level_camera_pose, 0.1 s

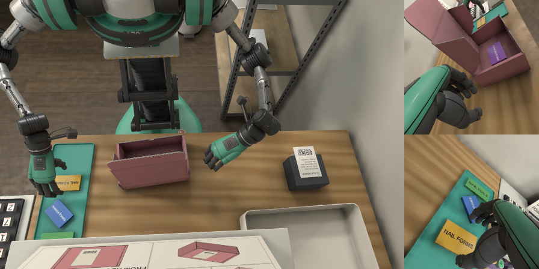R -423 858 231, 0 100 -1, 4 -1 -100, 71, tips 15 4 125, 21 89 126, 4 90 125, -12 91 122, -28 92 108. L 89 795 298, -10 99 -5, 92 11 38, 25, tips 15 -26 124, 21 -67 125, 4 -66 125, -13 -67 122, -28 -69 109. Base. Camera 1696, 5 90 43, 100 -5 0
R394714308500600499504499400071t500500500i500500500m500500500r500500500l500500500 L522699325490599495592511538025t500500500i500500500m500500500r500500500l500500500 B500500500

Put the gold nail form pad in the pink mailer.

R394715308500600498504498400071l500499500 L522699325490599495592511538026t500501500i500500501m500501499
